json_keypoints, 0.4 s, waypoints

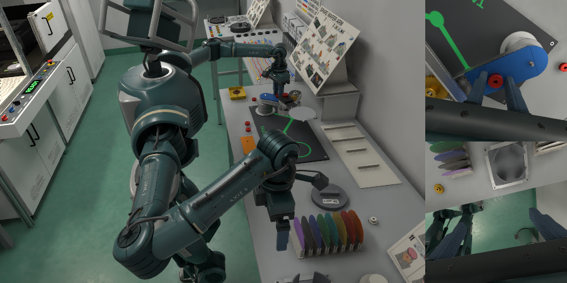R 284 -445 263, 0 0 -100, -1 -100 0, 110. L 512 395 107, 0 0 -100, -31 95 -1, 31. Base. Camera 157 -886 837, 2 80 -60, 99 -8 -9
{"right": {"points": [283.6, -444.8, 383.0, 284.7, -379.7, 263.1, 283.8, -509.7, 263.0]}, "left": {"points": [511.5, 395.1, 227.2, 504.0, 418.9, 107.1, 519.6, 370.1, 107.3]}, "base": [0.0, 0.0, 0.000]}

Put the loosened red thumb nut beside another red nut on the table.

{"right": {"points": [283.4, -444.8, 383.0, 284.5, -379.7, 263.1, 283.6, -509.6, 262.9]}, "left": {"points": [511.2, 396.3, 227.6, 521.5, 418.5, 107.3, 501.8, 371.2, 107.8]}, "base": [-0.2, -0.1, 0.000]}
